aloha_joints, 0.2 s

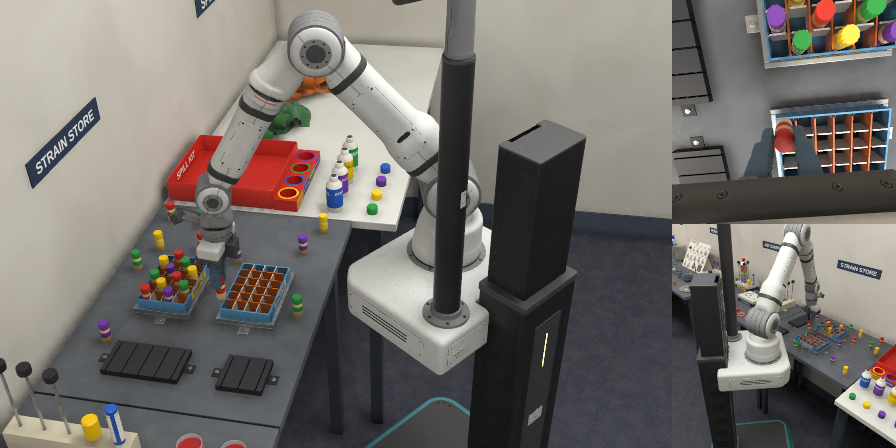R joints -51 33 117 -2 26 17, 371 376 112, 6 5 -100, 59 -81 0, 20. Torso joints 532. Base. Camera -846 1051 1190, 63 -52 -57, -66 -75 -4
[-0.887, 0.582, 2.033, -0.042, 0.447, 0.299, 0.19, 0.532, 0.000, 0.000, 0.000]

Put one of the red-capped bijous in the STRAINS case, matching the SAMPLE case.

[-0.892, 0.585, 2.069, -0.045, 0.411, 0.307, 0.12, 0.532, 0.000, 0.000, 0.000]
